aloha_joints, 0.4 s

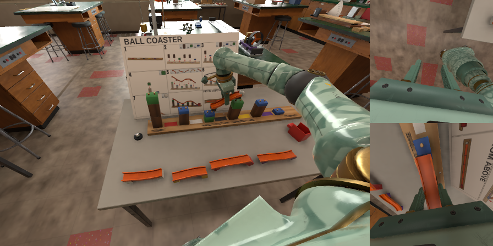R joints 84 54 -76 68 109 -118 -17, 544 -492 910, -10 -23 -97, 93 -36 -1, 32. L joints 83 74 -73 125 125 -114 62, 396 333 961, 1 -1 -100, -43 -90 0, 50. Torso joints 295. Base. Head -29 46. Camera 153 -40 1331, 60 -34 -72, -49 -87 0
[1.447, 1.298, -1.271, 2.176, 2.179, -1.990, 1.080, 0.46, 1.464, 0.946, -1.334, 1.181, 1.911, -2.066, -0.294, 0.30, 0.295, 0.000, 0.000, 0.000, -0.514, 0.806]

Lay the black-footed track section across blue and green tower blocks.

[1.447, 1.298, -1.271, 2.176, 2.179, -1.990, 1.080, 0.46, 1.431, 0.942, -1.324, 1.173, 1.875, -2.009, -0.324, 0.17, 0.295, 0.000, 0.000, 0.000, -0.514, 0.806]
